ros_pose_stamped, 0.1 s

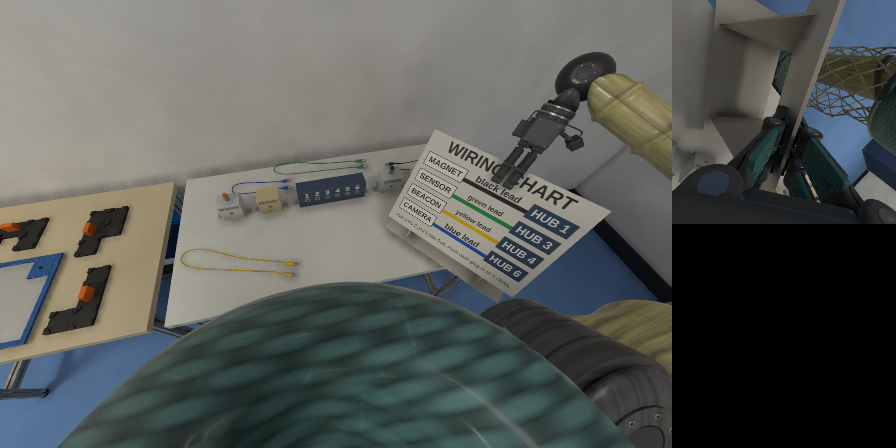R 438 -533 341, -28 40 -87, -50 72 49, 3. Base. Head -14 57. Camera 119 -19 798, 53 -13 -84, -24 -97 0
pose: {position: {x: 0.4382, y: -0.5333, z: 0.3408}, orientation: {x: 0.290, y: -0.923, z: -0.240, w: 0.075}}
gripper: {position: 0.0027}
base: {forward: 0.0000, left: 0.0000, turn_left: 0.000}
head: {pan: -0.240, tilt: 0.993}

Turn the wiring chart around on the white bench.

pose: {position: {x: 0.4304, y: -0.5574, z: 0.3420}, orientation: {x: 0.224, y: -0.941, z: -0.247, w: 0.061}}
gripper: {position: 0.0001}
base: {forward: 0.0001, left: 0.0000, turn_left: 0.000}
